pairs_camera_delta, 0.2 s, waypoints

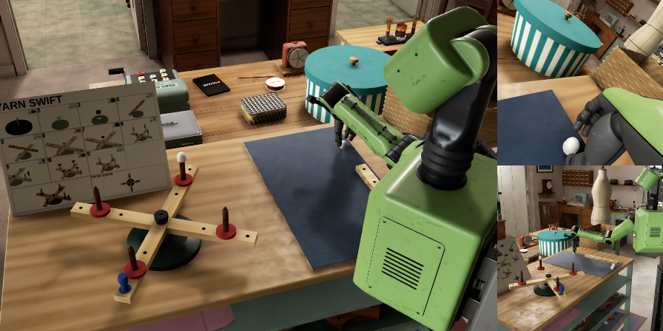R 293 -81 1616, -1 80 61, 67 -45 60, 33, tips 15 23 124, 24 71 125, 6 71 126, -10 40 66. Base. Camera 947, 1 -80 -60

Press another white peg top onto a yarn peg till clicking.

position x=+0 y=+9 z=+7 rotation rx=-0.1 ry=-0.8 rz=-0.6 grip=-10 thumb thumb_x=+0 thumb_y=+4 thumb_z=+0 index index_x=+0 index_y=-4 index_z=+0 middle middle_x=+0 middle_y=-5 middle_z=+0 ring ring_x=+1 ring_y=+0 ring_z=+0 | base forward=+0 left=+0 turn_left=+0.0
